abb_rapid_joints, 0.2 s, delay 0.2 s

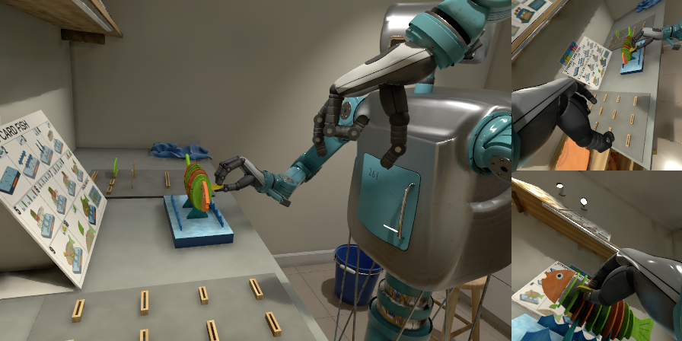R joints 19 44 -44 123 102 44 -69, 532 -166 134, 93 23 -30, 31 -3 95, 0, tips 14 28 125, 20 41 116, 5 43 114. L joints -28 110 69 115 113 -71 6, 451 266 316, 0 0 -100, -77 64 0, 44, tips 15 -6 121, 15 -87 122, 6 -44 74. Torso joints 225. Base. Camera 699 611 399, -31 -91 -28, -95 30 9
T_ROB_R: MoveAbsJ [18.7,44.0,-43.7,123.2,101.6,44.4,-68.8], vmax, fine, tool0;
T_ROB_R: g_MoveTo 0.0;
T_ROB_R: Set_thumb [13.8,27.8,125.2];
T_ROB_R: Set_index [20.0,40.7,115.7];
T_ROB_R: Set_middle [5.4,43.3,114.0];
T_ROB_L: MoveAbsJ [-27.8,109.6,69.2,115.1,113.0,-70.6,6.1], vmax, fine, tool0;
T_ROB_L: g_MoveTo 44.2;
T_ROB_L: Set_thumb [14.9,-6.2,120.7];
T_ROB_L: Set_index [15.3,-87.4,122.1];
T_ROB_L: Set_middle [6.3,-43.6,74.1];
Set_torso [225.0];
Set_base [0.0,0.0,0.0];

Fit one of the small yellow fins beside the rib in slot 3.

T_ROB_R: MoveAbsJ [19.3,42.5,-43.5,123.0,104.1,45.1,-71.4], vmax, fine, tool0;
T_ROB_R: Set_thumb [14.0,30.1,124.8];
T_ROB_R: Set_index [20.0,40.3,115.4];
T_ROB_R: Set_middle [5.3,42.5,113.4];
T_ROB_L: g_MoveTo 44.4;
T_ROB_L: Set_thumb [14.8,-6.6,120.8];
T_ROB_L: Set_index [15.4,-87.3,122.1];
T_ROB_L: Set_middle [6.4,-43.6,73.4];
Set_base [0.1,-0.1,0.0];
